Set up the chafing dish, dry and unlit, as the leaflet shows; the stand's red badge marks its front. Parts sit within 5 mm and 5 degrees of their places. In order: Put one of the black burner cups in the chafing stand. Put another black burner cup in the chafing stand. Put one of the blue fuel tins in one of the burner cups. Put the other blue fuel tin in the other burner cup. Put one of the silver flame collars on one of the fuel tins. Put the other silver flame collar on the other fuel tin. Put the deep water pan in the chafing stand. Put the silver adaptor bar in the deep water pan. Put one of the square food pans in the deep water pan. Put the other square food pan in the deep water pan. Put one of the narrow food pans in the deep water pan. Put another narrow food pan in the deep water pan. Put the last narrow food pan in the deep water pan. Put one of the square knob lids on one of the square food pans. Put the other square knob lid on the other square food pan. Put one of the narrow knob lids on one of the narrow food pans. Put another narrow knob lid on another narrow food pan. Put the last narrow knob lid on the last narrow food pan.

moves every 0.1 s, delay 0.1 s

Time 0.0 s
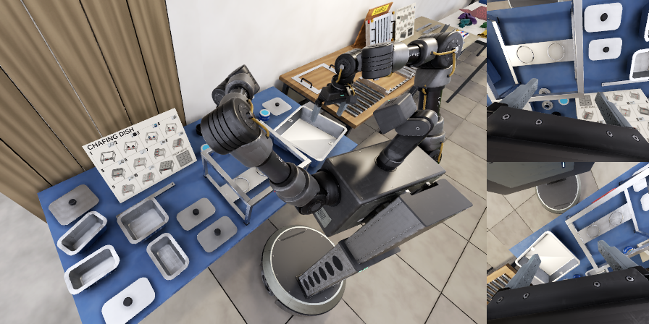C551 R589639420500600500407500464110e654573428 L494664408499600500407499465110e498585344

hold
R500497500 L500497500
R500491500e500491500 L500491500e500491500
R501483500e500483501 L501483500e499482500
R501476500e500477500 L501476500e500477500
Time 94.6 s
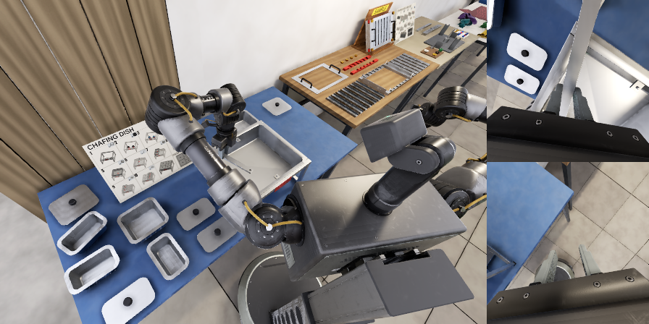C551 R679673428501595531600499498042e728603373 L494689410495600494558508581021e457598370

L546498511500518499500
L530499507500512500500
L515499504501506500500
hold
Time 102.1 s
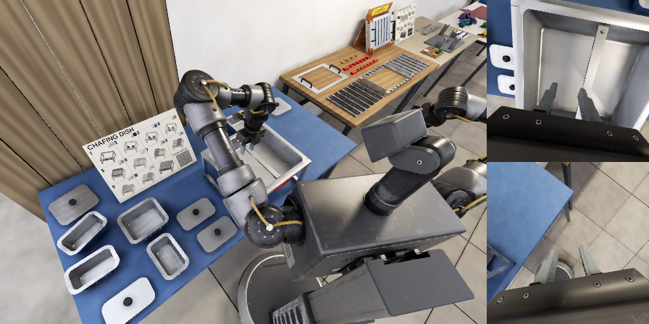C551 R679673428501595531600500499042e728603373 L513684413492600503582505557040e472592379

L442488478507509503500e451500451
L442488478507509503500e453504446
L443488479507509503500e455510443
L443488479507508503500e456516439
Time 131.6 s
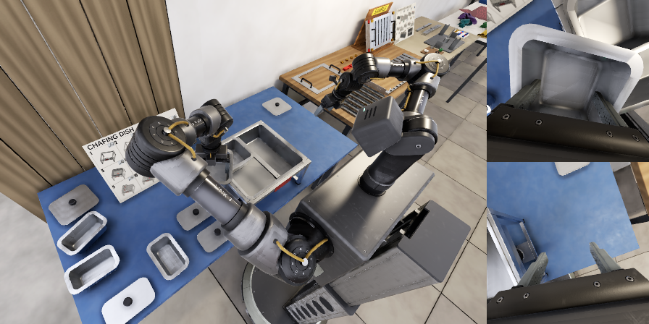C551 R610674473485595527587500549080e680602449 L484683385500600500600500493099e461589333

L542497517500538500500
L539497517500536500500e527491525
L535497516500532500500
L527497511500524500500
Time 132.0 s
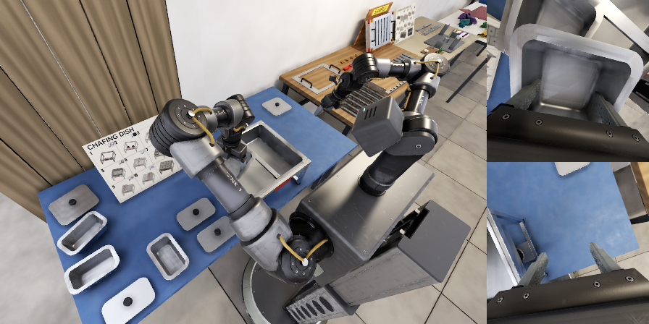C551 R610674473485595527587500549080e680602449 L501682393500600500582500443099e472587344

L518498507500516499500
L508499503500508499500
hold
hold
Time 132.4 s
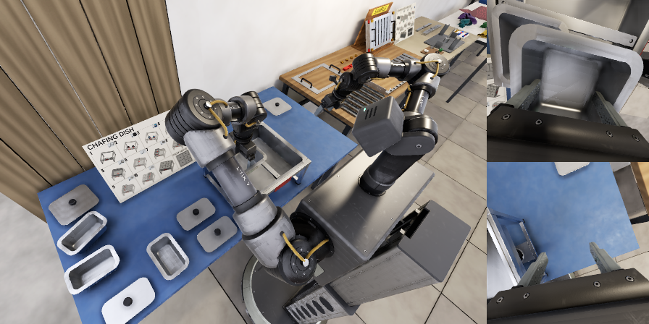C551 R610674473485595527587500549080e680602449 L509681396500600499564500423099e478585349

hold
hold
hold
hold
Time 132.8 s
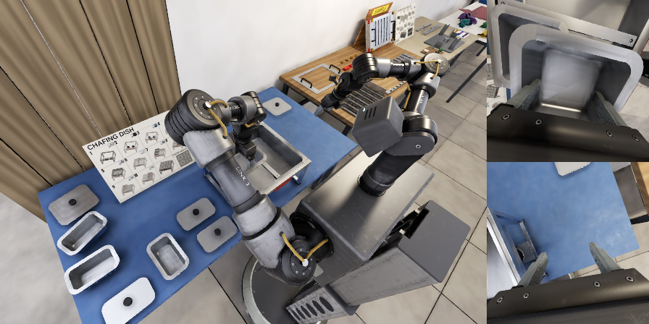C551 R610674473485595527587500549080e680602449 L509681396500600500564499423099e478585349

hold
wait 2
L510500496
L520501491
L531504486501501501500
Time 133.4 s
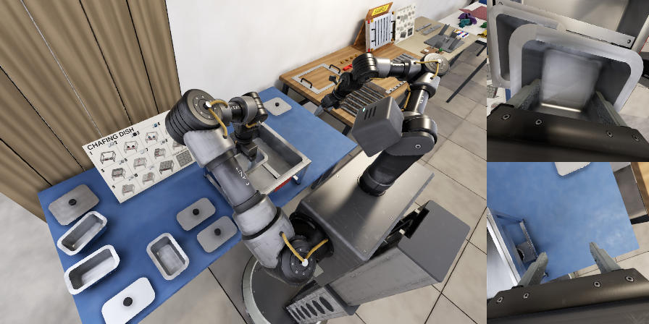C551 R610674473485595527587500549080e680602449 L511682395500600500564499423099e478585349

L536508484
L530517486
L518526491
L508532496e502520516
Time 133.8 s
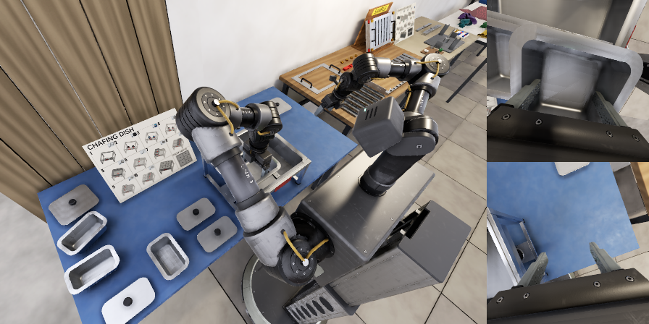C551 R610674473485595527587500549080e680602449 L524687390499600501564501423099e482587354

L502534499e500522514
L500534500e499524513
L500530500e499523511
L500522500e499517508
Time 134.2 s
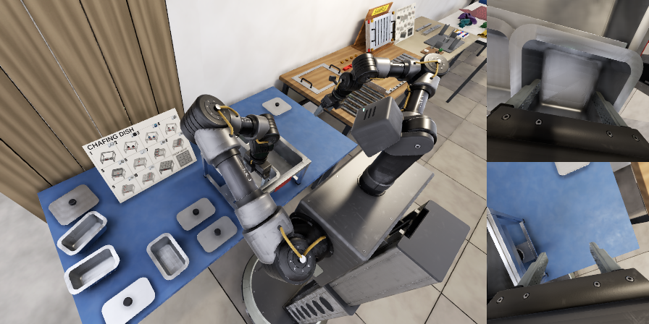C551 R610674473485595527587500549080e680602449 L525701390500600500564501423099e483596361

L500514500e499511505
L499507500e499506502
L499504501e499503501
L499503501500500500500e500502501
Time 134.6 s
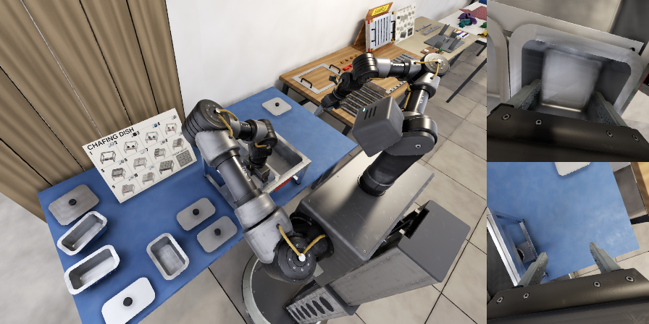C551 R610674473485595527587500549080e680602449 L525707390500600500564500423099e482602363

hold
hold
hold
L499501501500500500481
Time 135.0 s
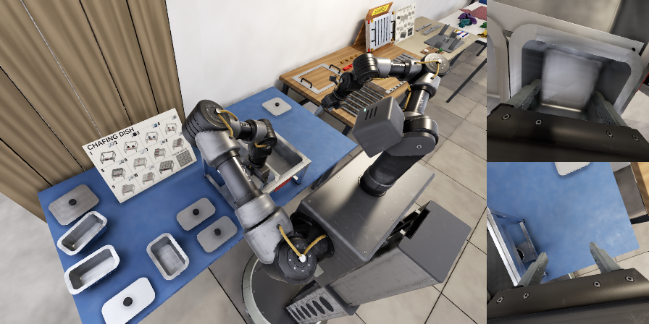C551 R610674473485595527587500549080e680602449 L525707390500600500564500423099e482602363

L499499501
L499499500
hold
hold
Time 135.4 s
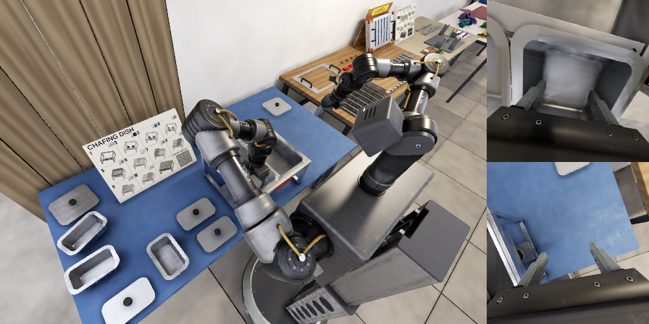C551 R610674473485595527587500549080e680602449 L525706390500600500564500423080e482602363

hold
hold
hold
L500488500
L499474500501500500460
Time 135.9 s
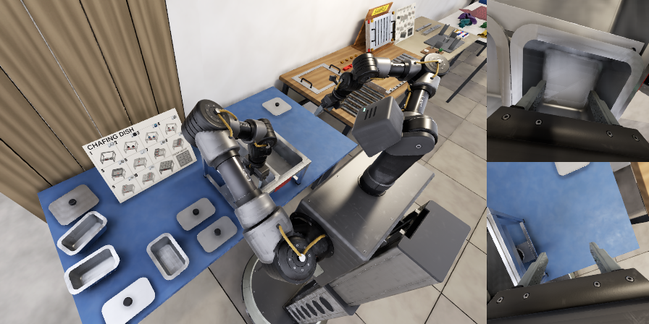C551 R610674473485595527587500549080e680602449 L525706390500600500564500423080e482602363

L496460499501498500460
L491456496500496500460
L478465493501490499460
L463480488502483498469
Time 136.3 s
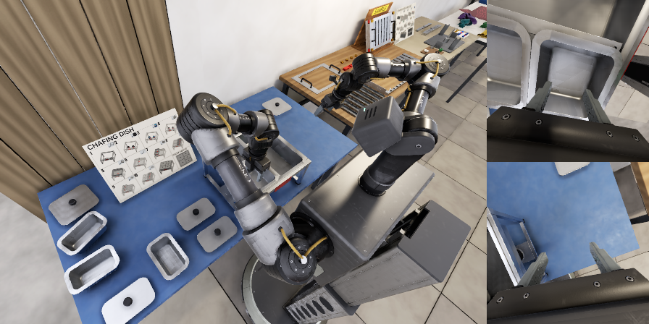C551 R610674473485595527587500549080e680602449 L523692390500600501566500425053e481591356

L449495483503477497500e458500456
L441503477504473496500e454506448
L440508473505471497500e454512444
L442511469505470498500e457516441
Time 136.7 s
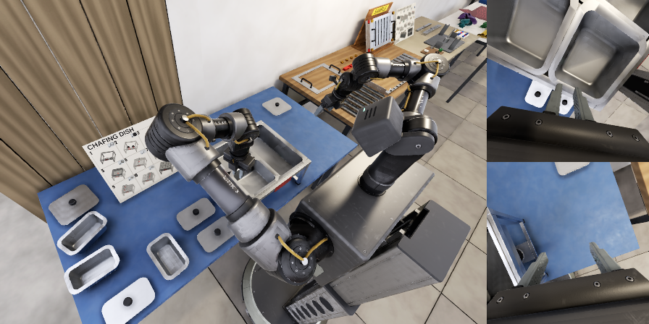C551 R610674473485595527587500550080e680602449 L504688383503600506585500448022e465590338

L445517466505470498500e463521441
L448522465506471499500e468524441
L450526462506471500500e473528442
L454528460505472500500e476536440
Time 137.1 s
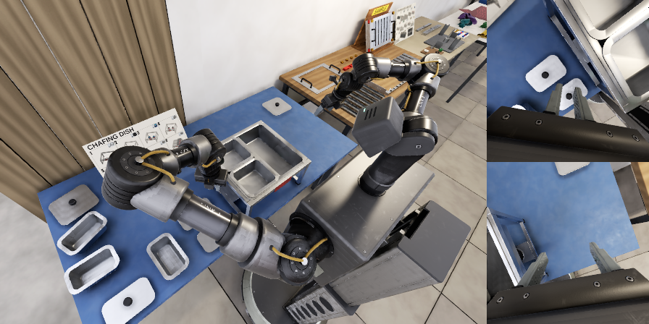C551 R610674473485595527587500550080e680602449 L481695369502599515599500488022e449598313

L456529457505472501500e480542437
L459529454505472501500
L462528452505472502500e494541433
L465528451505473503500e501538436
